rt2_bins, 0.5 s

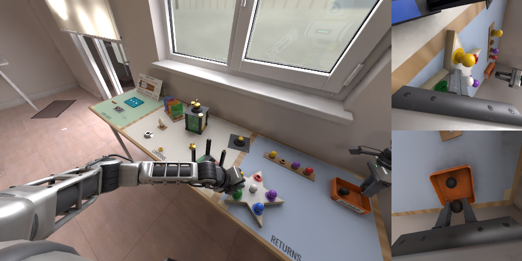R 447 -551 75, -19 -7 -98, 89 -44 -14, 26. L 391 -112 39, 28 -67 -69, 21 -65 73, 0. Base. Camera 120 18 555, 72 15 -68, 21 -98 0

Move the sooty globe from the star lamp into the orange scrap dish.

0 126 128 115 128 128 128 254 128 128 128 128 128 128 255 128 128 128
